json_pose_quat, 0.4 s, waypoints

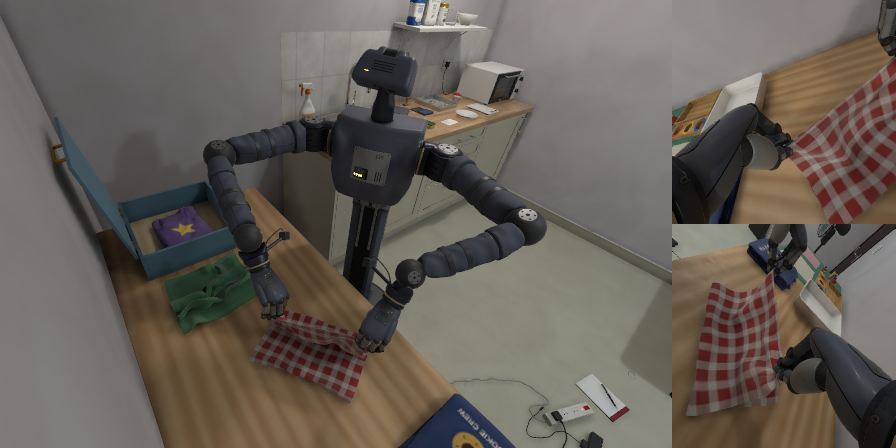R 592 -108 948, 6 0 -100, 47 88 3, 0, tips 13 46 123, 22 51 126, 3 49 127, -12 47 122, -28 49 109. L 592 135 948, 2 -18 -98, -98 21 -5, 0, tips 15 -43 124, 22 -51 126, 5 -47 125, -13 -46 122, -28 -49 109. Base. Camera 1068 160 1690, -76 -20 -62, -32 94 9
{"right": {"position": [0.592, -0.108, 0.948], "rotation": [0.028, 0.241, 0.970, 0.007], "gripper": 0.000, "thumb": [0.013, 0.046, 0.123], "index": [0.022, 0.051, 0.126], "middle": [0.003, 0.049, 0.127], "ring": [-0.012, 0.047, 0.122], "little": [-0.028, 0.049, 0.109]}, "left": {"position": [0.592, 0.135, 0.948], "rotation": [0.051, 0.625, -0.776, 0.076], "gripper": 0.000, "thumb": [0.015, -0.043, 0.124], "index": [0.022, -0.051, 0.126], "middle": [0.005, -0.047, 0.125], "ring": [-0.013, -0.046, 0.122], "little": [-0.028, -0.049, 0.109]}, "base": [0.000, 0.000, 0.000]}

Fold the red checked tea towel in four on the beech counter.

{"right": {"position": [0.617, -0.109, 0.917], "rotation": [0.041, 0.242, 0.969, 0.011], "thumb": [0.021, 0.083, 0.098], "index": [0.018, 0.024, 0.112], "middle": [0.005, 0.034, 0.117]}, "left": {"position": [0.617, 0.135, 0.917], "rotation": [0.028, 0.627, -0.775, 0.077], "gripper": 0.001, "thumb": [0.021, -0.084, 0.098], "index": [0.018, -0.024, 0.111], "middle": [0.005, -0.035, 0.118], "ring": [-0.013, -0.047, 0.122], "little": [-0.028, -0.050, 0.109]}}
